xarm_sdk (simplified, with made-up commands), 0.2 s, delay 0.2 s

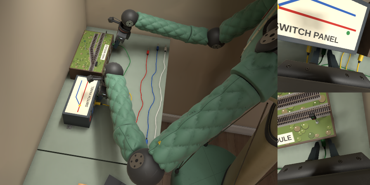R 829 -76 48, 32 7 -95, 33 -94 4, 29. L 704 288 47, 31 1 -95, 33 -94 9, 25. Camera 211 1047 1174, 23 -60 -77, -89 -46 8
right.set_servo_cartesian([829.2, -76.4, 48.0, 177.4, -18.8, 20.2])
right.set_gripper_position(226)
left.set_servo_cartesian([704.3, 288.0, 47.4, 174.3, -17.2, 21.0])
left.set_gripper_position(192)

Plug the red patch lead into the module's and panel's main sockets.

right.set_servo_cartesian([821.6, -77.9, 65.0, 177.3, -18.9, 17.8])
right.set_gripper_position(244)
left.set_servo_cartesian([694.3, 290.6, 65.0, 174.3, -17.6, 23.5])
left.set_gripper_position(244)
